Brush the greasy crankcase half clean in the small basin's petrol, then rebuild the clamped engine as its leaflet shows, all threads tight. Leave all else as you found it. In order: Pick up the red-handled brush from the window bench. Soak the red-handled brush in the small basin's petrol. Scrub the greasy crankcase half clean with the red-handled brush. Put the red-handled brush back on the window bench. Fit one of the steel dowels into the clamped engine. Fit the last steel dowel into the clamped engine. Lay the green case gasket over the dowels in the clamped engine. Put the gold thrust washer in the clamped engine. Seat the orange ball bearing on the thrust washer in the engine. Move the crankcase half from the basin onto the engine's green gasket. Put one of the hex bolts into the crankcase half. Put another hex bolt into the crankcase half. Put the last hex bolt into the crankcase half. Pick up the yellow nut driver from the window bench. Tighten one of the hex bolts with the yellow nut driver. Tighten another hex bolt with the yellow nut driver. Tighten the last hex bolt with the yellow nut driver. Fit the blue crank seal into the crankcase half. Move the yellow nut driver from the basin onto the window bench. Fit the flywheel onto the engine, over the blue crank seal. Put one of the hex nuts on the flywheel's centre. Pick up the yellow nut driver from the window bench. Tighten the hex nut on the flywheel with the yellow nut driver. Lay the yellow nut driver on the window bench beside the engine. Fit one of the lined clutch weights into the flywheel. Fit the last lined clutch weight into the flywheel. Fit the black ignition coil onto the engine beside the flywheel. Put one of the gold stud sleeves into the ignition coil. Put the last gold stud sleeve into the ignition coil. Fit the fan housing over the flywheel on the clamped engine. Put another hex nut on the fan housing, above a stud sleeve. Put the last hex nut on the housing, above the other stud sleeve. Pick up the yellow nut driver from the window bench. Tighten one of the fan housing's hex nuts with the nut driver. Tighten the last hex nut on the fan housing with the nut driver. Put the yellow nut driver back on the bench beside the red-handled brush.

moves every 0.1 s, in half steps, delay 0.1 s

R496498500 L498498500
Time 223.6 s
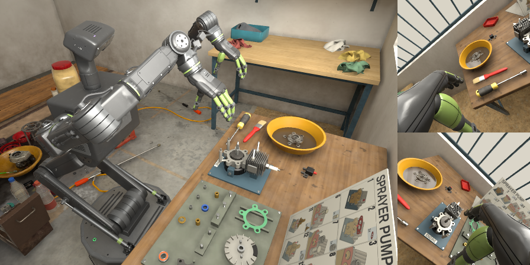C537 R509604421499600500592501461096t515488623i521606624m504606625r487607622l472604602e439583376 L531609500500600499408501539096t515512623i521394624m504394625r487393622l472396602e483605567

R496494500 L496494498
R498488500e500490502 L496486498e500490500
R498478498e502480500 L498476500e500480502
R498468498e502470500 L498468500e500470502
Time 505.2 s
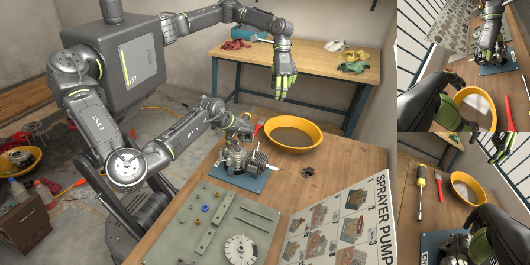C537 R535639426509599506590489542007t518531607i518563608m506543574r490540565l478539559e456605357 L572611463500600499500501600077t515499624i524408625m506407625r490459566l479461560e532558549

hold
hold
hold
R498474498
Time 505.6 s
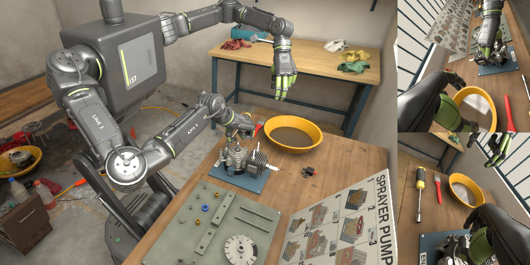C537 R535637426509599506590489542007t518531607i518563608m506543574r490540566l478539560e457604356 L572611463500600499500501600077t515499624i524408625m506407625r490459566l479461560e532558549

R498452498e513474493
R498446500e515470493
R498454498e513474495
R496470500
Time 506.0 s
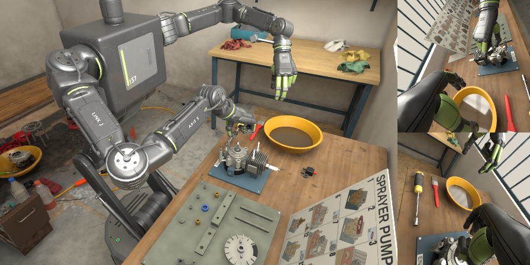C537 R535630425509599506590489542007t518531607i518563608m506543574r490540566l478539560e459600355 L572611463500600499500501600077t515499624i524408625m506407625r490459566l479461560e531558549

hold
hold
hold
B500502505
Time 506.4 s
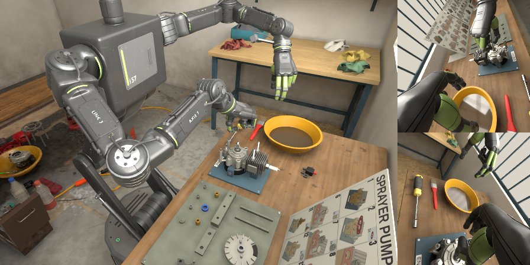C537 R535626426509599506590489543007t518531607i518563608m506543574r490540566l478539560e460598355 L572611463500600499500501600077t515499624i524408625m506407625r490459566l479461560e531558549

B502507518
B503513535
B504518550
B505522558
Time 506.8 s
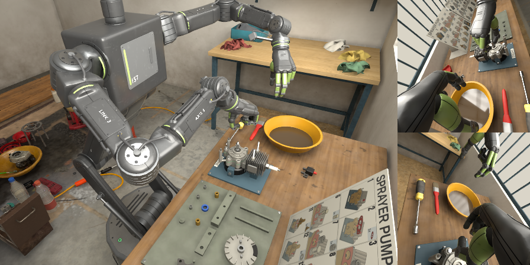C537 R538626433509599507587489547007t518531607i518563608m506543574r490540566l478539560e468598359 L573611472501600499494501600077t515499624i524408625m506407625r490459566l479461560e529558557

B505522559
B504519552
B503514540
B502508522
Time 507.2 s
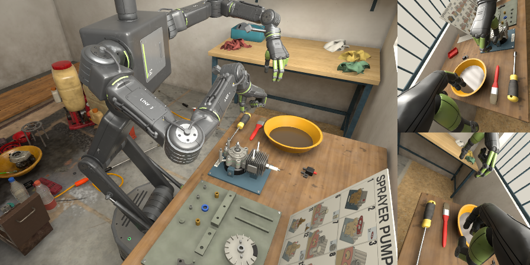C537 R549626461507599508578490562007t518531607i518563608m506543574r490540566l478539560e491598374 L576611505500600499477501597077t515499624i524408625m506407625r490459566l479461560e517558580

R497496492502502500500
hold
hold
hold
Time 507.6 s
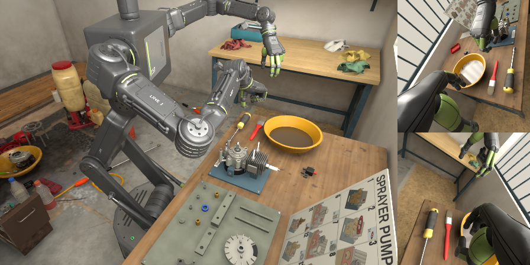C537 R550626466507599509576489564007t518531607i518563608m506543574r490540566l478539560e495598378 L575611511501600499473501596077t515499624i524408625m506407625r490459566l479461560e514558584

hold
R498498502
hold
hold
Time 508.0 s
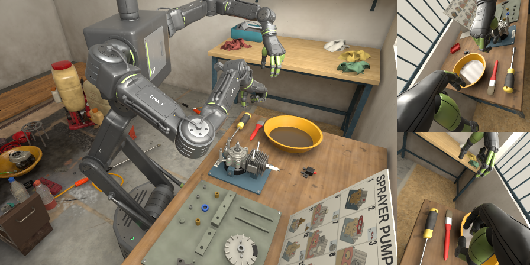C537 R550626466507599509576489564007t518531607i518563608m506543574r490540566l478539560e496598378 L576611512501600499473501596077t515499624i524408625m506407625r490459566l479461560e514558584

hold
hold
Rt500499501i500501502
Rt500493509i499510511m499501511
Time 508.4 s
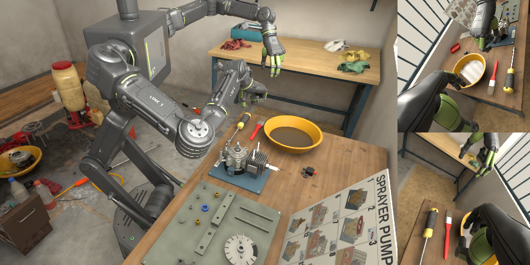C537 R550626466507599509576489564007t518531607i518563608m506543574r490540566l478539560e496598378 L575611511501600499473501596077t515499624i524408625m506407625r490459566l479461560e514558584

Rt501480517i501524517m498512533
Rt499467515i504535512m498542546
Rt498468506i505529503m500554536
Rt497479500i505515499m502547515
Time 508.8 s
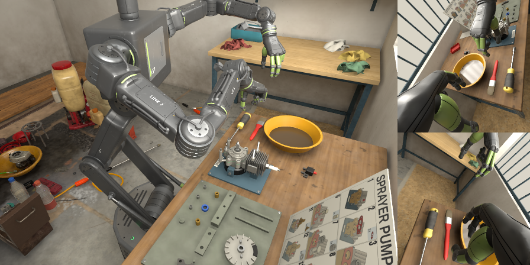C537 R550626466507599509576489564049t518510624i518590625m504558611r490540566l478539560e496598378 L576611512501600499473501596077t515499624i524408625m506407625r490459566l479461560e514558584

Rt498489498i503506499m502526502
hold
hold
hold
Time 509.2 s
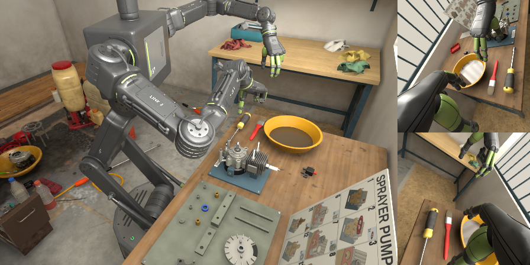C537 R550626466507599509576489564096t515488623i523606624m506606626r490540566l478539560e496598378 L576611512501600499473501596077t515499624i524408625m506407625r490459566l479461560e514558584

R495512508500522502500t500512501i500488501m500488499
R490524519500544502500
R487530525498556502500t500514501i500487500m500489500
R489532527498560504500t500513500i500488500m500488500
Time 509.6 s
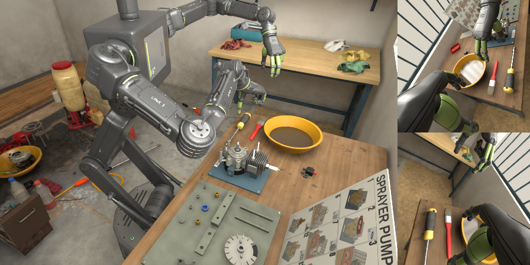C537 R549629468506599508585490551084t515497624i523595625m506597625r490540566l478539560e496601382 L576611511501600499473501596077t515499624i524408625m506407625r490459566l479461560e514558584

R489532527500562504500t500513500i500488500m500488500
R487534525500562504500t500512500i500488500m500488500
R487534525502562504500t500501500i500499500m500499500
R487534525502562502500t500504500i500498500m500498500r500500499l500500499e502526581
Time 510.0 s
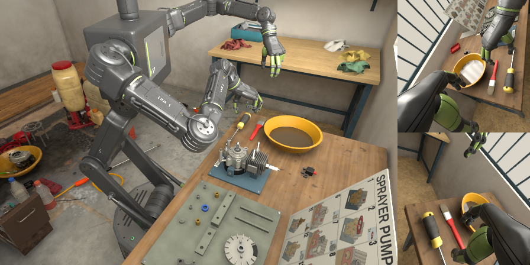C537 R547637474505600505600495507054t515513624i523581625m506582625r490540566l478539560e498609397 L576611512501600499473501596077t515499624i524408625m506407625r490459566l479461560e514558584

R490536521500560502500i500496500m500495500r500500501l501500500e507510573
R492538517502558504500m500495500r500500501e514492562
R495540510502544502500t500503500m500495500e514488542
R498536504500528500500t500504500i500498500m500499500r500500499e507492525
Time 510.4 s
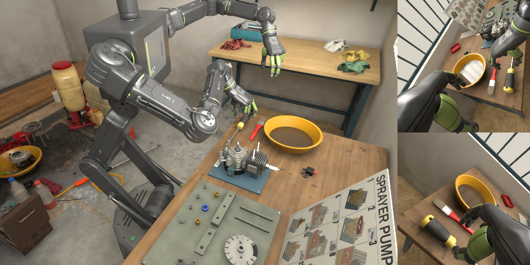C537 R545646479503600505592499462046t515516624i523576625m506578625r490540566l479539559e500612413 L575611512501600499473501596077t515499624i524408625m506407625r490459566l479461560e514558584

R496522500t500502500i500499500m500498500r500500499e505496513
R496504498500504500500t500503500i500498500m500498500
Rt500499500i500501500m500499500
Rt500499500i500501500
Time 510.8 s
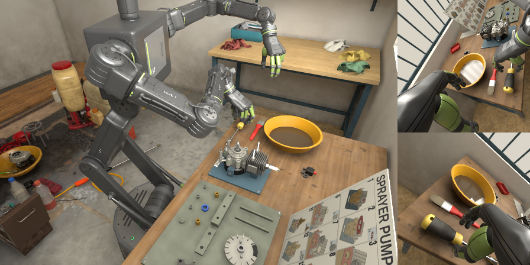C537 R545651480503600505586500450041t515519624i523574625m506575625r490540566l479539560e501611416 L576611512501600499473501596077t515499624i524408625m506407625r490459566l479461560e514558584

R498500502
R501510510500498500500e505490509
R500522516500496500500e509486511
R499524512e505492509
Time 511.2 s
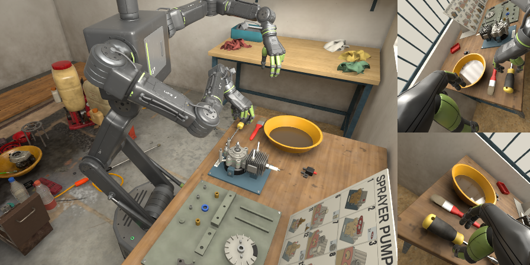C537 R545652481503600504587500450042t515518624i523575625m506575625r490540566l479539560e501611417 L575611512501600499473501596077t515499624i524408625m506407625r490459566l479461560e514558584

R498520504
R498508500
R498502498
hold
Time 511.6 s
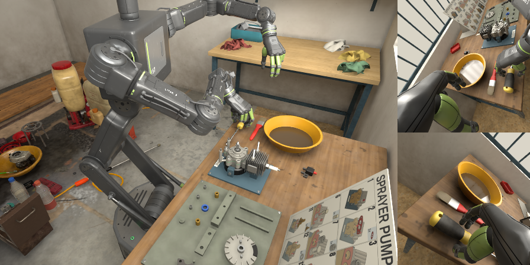C537 R545657483503600504587500451042t515518624i523575625m506575625r490540566l479539560e502610418 L576611512501600499473501596077t515499624i524408625m506407625r490459566l479461560e514558584

hold
R498500500
hold
R496500498
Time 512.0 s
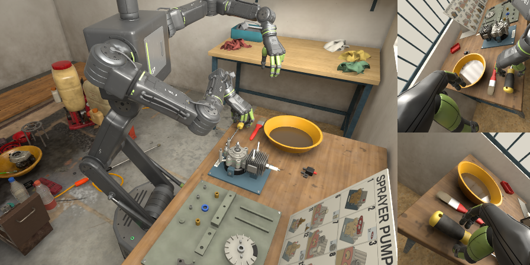C537 R546657483503600505587500451042t515518624i523575625m506575625r490540566l479539560e502610418 L576611512501600499473501596077t515499624i524408625m506407625r490459566l479461560e514558584

hold
hold
R498498500
hold
